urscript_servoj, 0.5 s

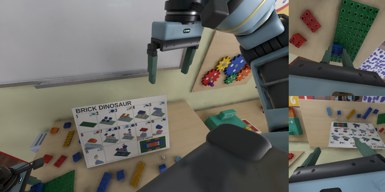R joints 141 48 -73 113 -57 115 -105, 369 -226 432, 0 0 -100, 0 100 0, 110. L joints 108 62 -107 113 -102 71 -40, 430 321 34, 0 1 -100, -100 6 0, 30. Torso joints 426. Base. Camera 178 -40 564, 67 -36 -65, -47 -88 0
servoj([2.4531, 0.8433, -1.2654, 1.9653, -0.9952, 2.0076, -1.8401]) # right
rq_move(0) # right
servoj([1.8785, 1.0879, -1.8603, 1.9746, -1.7880, 1.2392, -0.6966]) # left
rq_move(184) # left
set_torso([0.426])
set_base([0.000, 0.000, 0.0000])

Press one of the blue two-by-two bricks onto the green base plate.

servoj([2.4529, 0.8422, -1.2658, 1.9636, -0.9959, 2.0079, -1.8408]) # right
servoj([1.8632, 1.0812, -1.8643, 1.9641, -1.8003, 1.2241, -0.6938]) # left
rq_move(254) # left
set_base([0.000, 0.000, 0.0001])
